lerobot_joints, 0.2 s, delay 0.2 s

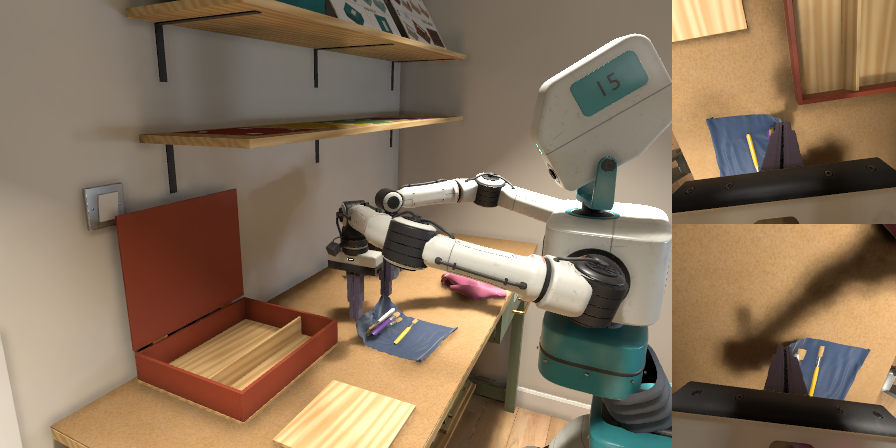R joints 104 11 -104 62 109 -85 -42, 562 -63 75, -1 3 -100, -100 -1 1, 3. L joints 105 20 -104 69 107 -85 -43, 560 119 79, 0 -3 -100, 100 1 0, 2. Torso joints 256. Base. Camera 30 1109 596, 49 -83 -25, -86 -51 -1
{"right_j1.pos": 103.5, "right_j2.pos": 11.3, "right_j3.pos": -104.3, "right_j4.pos": 62.1, "right_j5.pos": 108.6, "right_j6.pos": -85.2, "right_j7.pos": -42.1, "right_grip.pos": 2, "left_j1.pos": 104.5, "left_j2.pos": 20.4, "left_j3.pos": -104.3, "left_j4.pos": 68.8, "left_j5.pos": 107.4, "left_j6.pos": -85.3, "left_j7.pos": -43.3, "left_grip.pos": 1, "t1.pos": 255.9, "forward.pos": 0.0, "left.pos": 0.0, "turn_left.pos": 0.0}

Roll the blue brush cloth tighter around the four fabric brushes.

{"right_j1.pos": 106.4, "right_j2.pos": 12.6, "right_j3.pos": -105.4, "right_j4.pos": 64.6, "right_j5.pos": 111.0, "right_j6.pos": -85.1, "right_j7.pos": -41.5, "right_grip.pos": 4, "left_j1.pos": 106.2, "left_j2.pos": 21.5, "left_j3.pos": -103.6, "left_j4.pos": 70.8, "left_j5.pos": 108.1, "left_j6.pos": -86.6, "left_j7.pos": -42.2, "left_grip.pos": 0, "t1.pos": 254.7, "forward.pos": 0.0, "left.pos": 0.0, "turn_left.pos": 0.0}
